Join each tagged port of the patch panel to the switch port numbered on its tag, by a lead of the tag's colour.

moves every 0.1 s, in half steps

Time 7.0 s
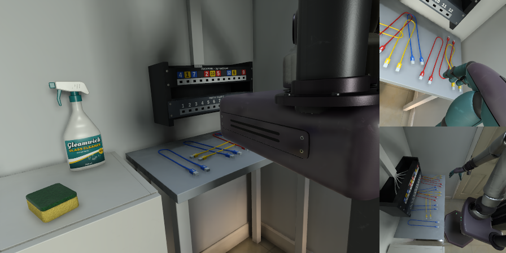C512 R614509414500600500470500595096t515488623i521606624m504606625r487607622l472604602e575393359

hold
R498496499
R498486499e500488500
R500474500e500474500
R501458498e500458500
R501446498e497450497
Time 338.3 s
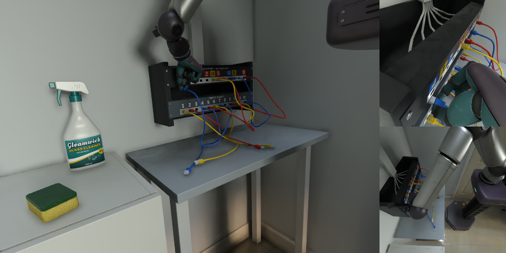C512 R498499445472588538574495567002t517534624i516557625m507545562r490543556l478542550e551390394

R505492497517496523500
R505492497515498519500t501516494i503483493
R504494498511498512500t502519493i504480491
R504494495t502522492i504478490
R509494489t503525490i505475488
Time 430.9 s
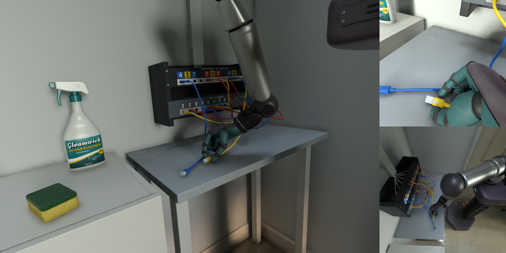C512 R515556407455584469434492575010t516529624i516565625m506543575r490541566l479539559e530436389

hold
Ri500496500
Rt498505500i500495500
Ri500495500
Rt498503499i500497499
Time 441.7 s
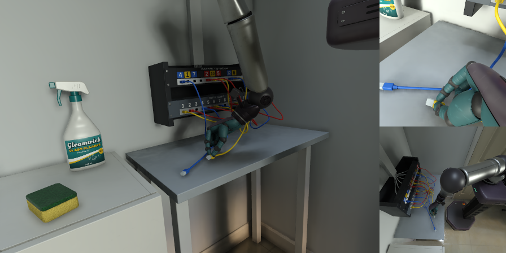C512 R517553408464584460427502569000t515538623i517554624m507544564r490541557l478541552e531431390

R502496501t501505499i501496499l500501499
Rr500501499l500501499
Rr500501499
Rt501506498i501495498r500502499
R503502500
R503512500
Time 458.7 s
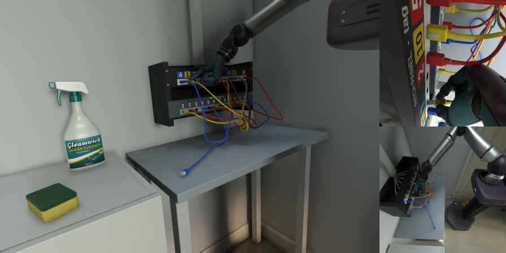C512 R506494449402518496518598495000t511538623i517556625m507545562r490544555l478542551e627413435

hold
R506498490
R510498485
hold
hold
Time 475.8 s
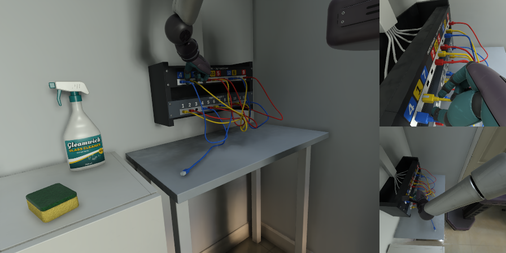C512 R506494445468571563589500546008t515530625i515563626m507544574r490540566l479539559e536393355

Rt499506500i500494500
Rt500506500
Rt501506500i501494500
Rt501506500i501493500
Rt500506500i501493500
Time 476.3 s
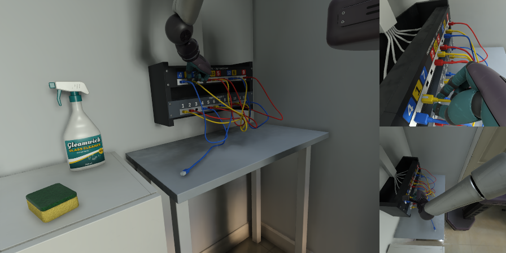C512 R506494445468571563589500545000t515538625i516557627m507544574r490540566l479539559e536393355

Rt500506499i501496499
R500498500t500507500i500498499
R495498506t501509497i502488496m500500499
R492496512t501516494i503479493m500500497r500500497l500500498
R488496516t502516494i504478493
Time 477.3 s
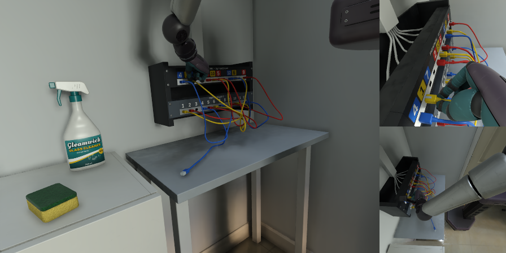C512 R505494446469571563590500544000t511545623i516557627m507544568r491540560l479540555e536394358

R474494530t507528487i507465483m500500497l500500498
R478494526t508525488i507465483
R487494518t507513494i504477490m500500501r500500501l500500501
R496496507t506495500i501495497m500500502r500500502l500500503
R504498498t505485501i499505498m500499508r500501505l500499503e502494480
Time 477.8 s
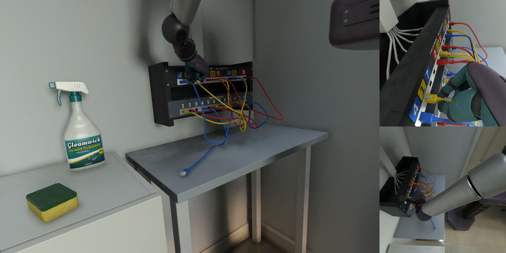C512 R505494447469571563590500544000t511544623i516558626m507544568r490540560l478540555e536394358

R509498492t506483502i499507499m500498505e503492479
R511498491t504485501i499507499m500499504r500500504l500500502e502494483
Rt501494500m500501502r500500502e501498490
Ri500501500r500500502l501500502
Rt499498501i500499500
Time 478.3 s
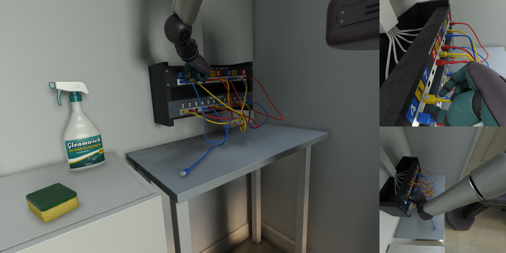C512 R505494446468571563589500545009t516531624i515565625m507544574r490540565l479539558e536393355

Rr500500501l500500502
Rt499498501l500500501
Rt498498501
R504498498
R506498500
Rt498498500
hold
Rt498499500
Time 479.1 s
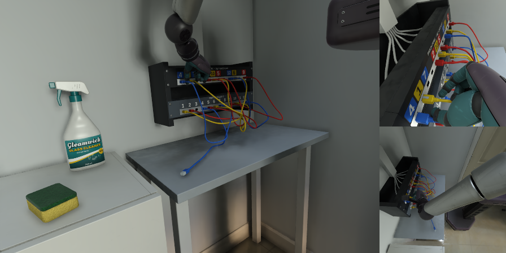C512 R506494445468571563589500545010t515529625i515564625m507544574r490540566l479539559e536393355

R504498498
hold
Rt499500500
R509484489
R517464478
R524456457498486499500t500501499
R526462440498468499500
R524488430497448497500t501501500e536460423
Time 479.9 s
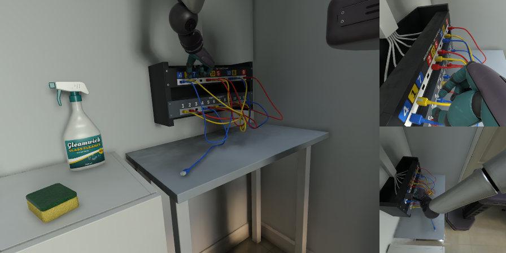C512 R508488440464571561586500551009t514530624i515564625m507544574r490540566l479539559e541386351

R515514428497434497500t501498500i500502500e521490401
R510530440494436498500e504518399
R507530453494448498500e493536406
R505526467497462497500e486550410
R504522474498468499500e485552426
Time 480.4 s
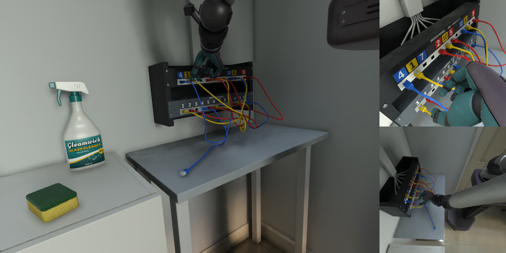C512 R509492428445573541560500580011t515528624i515565625m507544574r490540566l479539559e542388332

R506522478500472497500e488540453
R507522480498472496500e496506502
R507532477497466495500e502466574
R500542470497452497500e505446640
R492554464497438497500e502456667
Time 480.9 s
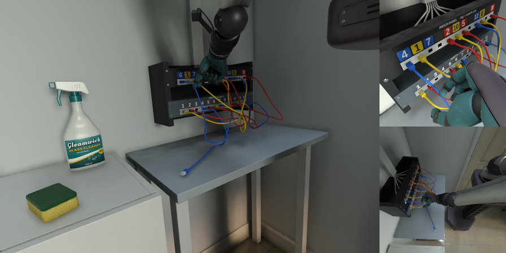C512 R510499423440575528541499591012t515528624i515565625m507544574r490540566l479539559e541389336

R484564454497424497500e493488665
R478572446497414497500e484522648
R478582443495408496500e475550635
R481588443495404496500e471570621
R481592446497404495500
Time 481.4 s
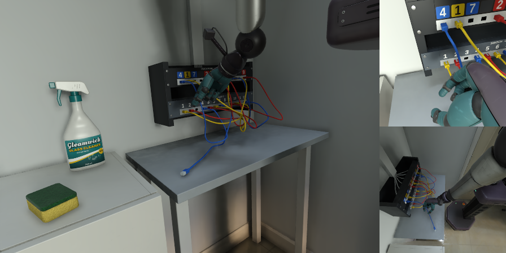C512 R506512414437577496492500600012t515528624i515565625m507544574r490540566l479539559e538392365

R482594447500406494500
R484594451501408496500
R484594454502412494500e472598556
R483592459504418495500
R482590463504424495500
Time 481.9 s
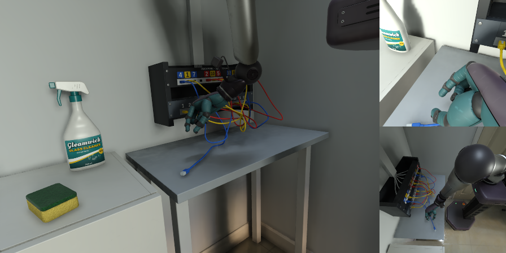C512 R502532402457580458431501572012t515528624i515565625m507544574r490540566l479539559e532410379

R485586466503438497500
R487582470504452498500
R491572474503470500500e486572504
R493562478e489560498
R495540485e493540496
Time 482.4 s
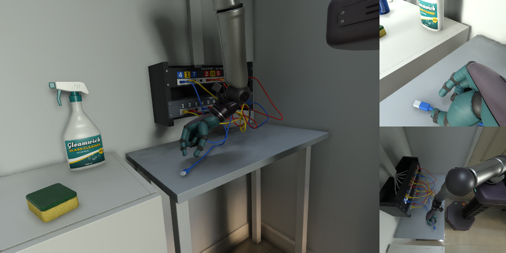C512 R500548395474581448412502547012t515528624i515565625m507544574r490540566l479539559e529426382

R498522493500498500500e495522496
hold
hold
hold
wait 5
R493502483
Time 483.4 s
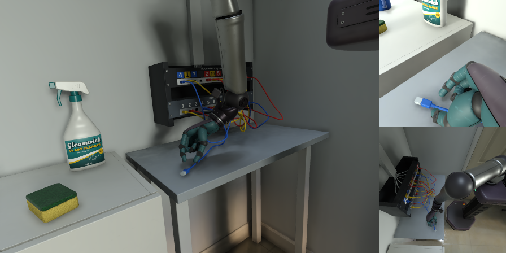C512 R499551395474581448411502546012t515528624i515565625m507544574r490540566l479539559e528429382

R484506467
R481516462500500503500
R485522468
R492526482
R497524492
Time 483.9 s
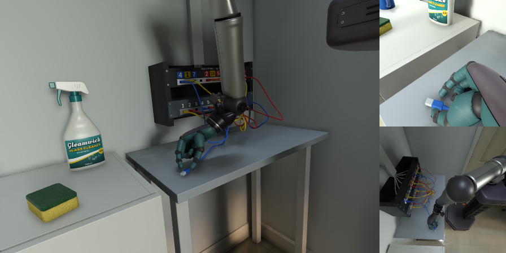C512 R496555389473581448411501546012t515528624i515565625m507544574r490540566l479539559e527432379

R500518497
R503514500
R503508500500500500500
Rt499503500i500498500
Rt500509498i501493498m500500498r500500498l500500498
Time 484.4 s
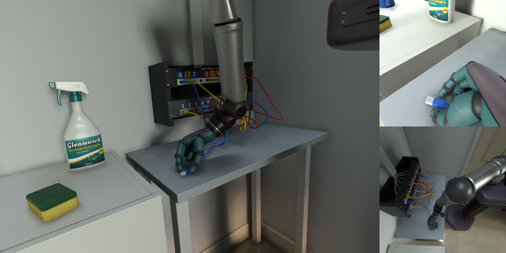C512 R496557389473581447411501546011t516528624i516565625m507544574r490540566l479539559e527434380

Rt500515496i502487496m500500497r500500497l501500497
Rt500518494i502484494m500500497
R503496500i501488496m500500497r500500497l501501497
R504490501t499513496m500500497r500500497
R505482504m500500497l500500498
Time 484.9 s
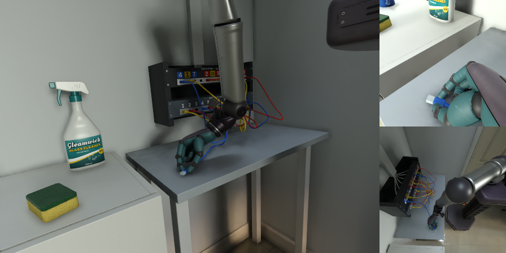C512 R496557389474581447411501546001t517535623i516559623m507544570r490540562l479540555e527434380

R505476504t500510497i501490497m500500497r500500497l500500498
R505474504t500505499i501495499m500500497l500500498e500482494
R506478502t500503499i500497499m500500497r500501497l500501498
R504484501m500500497l500501498
Rt501505499i501495499m500500497r500501498
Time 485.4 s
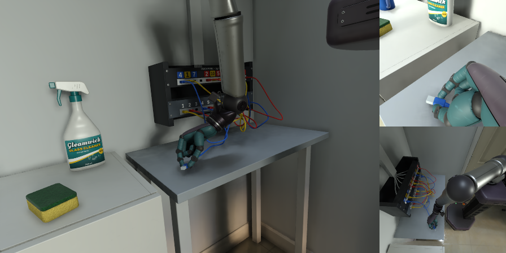C512 R496553389474581448411501546002t516535623i516560624m507544565r490541558l478541552e527430379

Rr500501498l500501499
Rm500501498l500501499
Rt500505499r499501499
Rr499502499
R502486501499500502500t500508498i501492498
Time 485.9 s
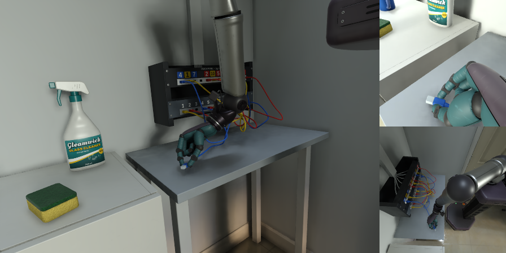C512 R496553389474581448411501546003t516535624i516560624m507545563r490542556l478542551e527430379

R502462501495500503500r500501500
R508434507492508506500t501509497i501491497
R517410517488522508500t501509497i501490497e518428513
R527402527487536512500e522422514
R533404535488550514500
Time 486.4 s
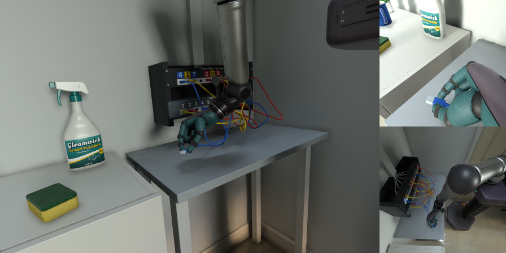C512 R498540392465577446416500554002t516535624i516559625m507545562r490543556l478542551e530420381

R537412540490558515500t501511497i502489496
R538416544491564516500t501513496i502487495
R540420546492566515500t502516495i503484494e524440506
R543422545494570516500t502518493i503482493e523444499
R543424545497570516500t503521492i504480492e521444492
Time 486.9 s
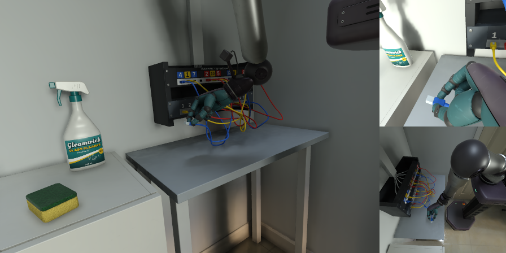C512 R503525400440569460443498582001t516536624i516559625m507545562r490543556l478542551e535407383

R541426547497572516500t502523491i504478490e522446487
R540426548498572514500e523444477
R538426547501572514500t503522491
R537428549504572511500
R534428549503574508500
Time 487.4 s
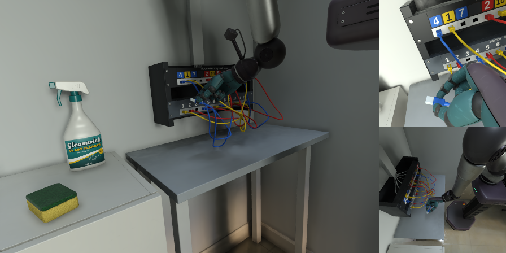C512 R510508412421561499494495600001t516536624i518559625m507545562r490543556l478542551e540395379

R533428550503574505500
R530430551503574503500
R527434551503574500500
R522438554503572497500t505522491
R516446554500570494500
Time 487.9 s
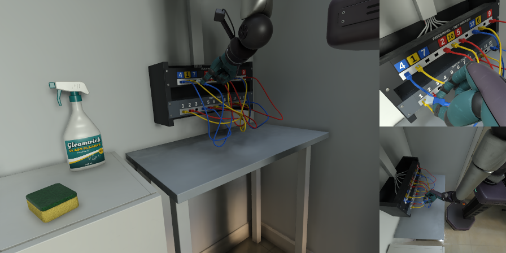C512 R516495424428559536539493592001t516536624i518559625m507545562r490543556l478542551e547382370

R511454555498566490500
R503464554495562488500
R501472554493556486500
R498482551489550485500t502516494i500484494
R495488551486542482500t501509497i499491497
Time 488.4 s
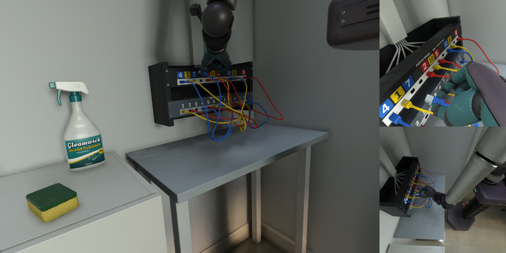C512 R518487437457565562576489564001t518536624i517558625m507545562r490543556l478542551e550378370

R492496549483534483500
R489504546479524481500
R486512541479516481500
R484516536478508483500
R484520534478504483500
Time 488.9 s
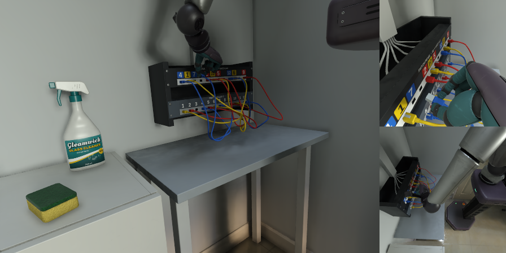C512 R515489446477577559584486552001t519536624i516559625m507545562r490543556l478542551e550382379

R485518529479500484500
R489514525484500488500
R494508513
hold
Rt499509497
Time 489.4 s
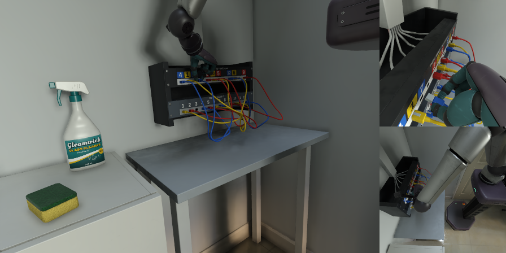C512 R513492450483585550583485553001t519536624i516559625m507545562r490543556l478542551e549385384

hold
hold
R503498503496496499500
R503498503491494498500
R502498504487492497500
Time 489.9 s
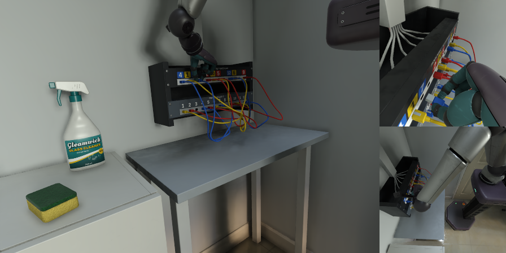C512 R513492450483586549582486555002t518535624i516559625m507545562r490543556l478542551e550384384

R502498504486492498500
R502496504486490498500
R502496504486490498500
R503496503486490498500
R503498503487492497500
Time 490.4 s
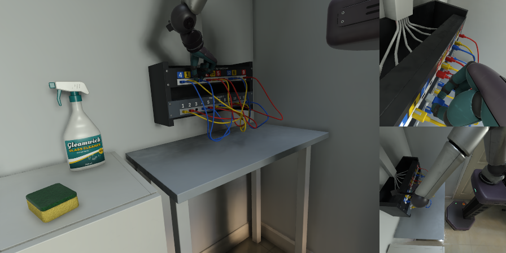C512 R513492451482590540579489560002t518535624i516559625m507545562r490543556l478542551e553382387

R502498504
R499498504
R499498504497500500500
Rt499508497i502490496
hold
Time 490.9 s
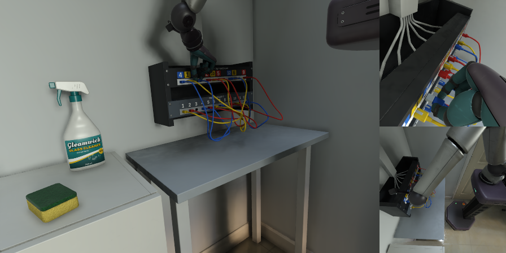C512 R512492451482592535577491563002t518535624i516559625m507545562r490543556l478542551e555382389

hold
hold
R504498501497500503500
R505498504496502505500
R505498507496502505500
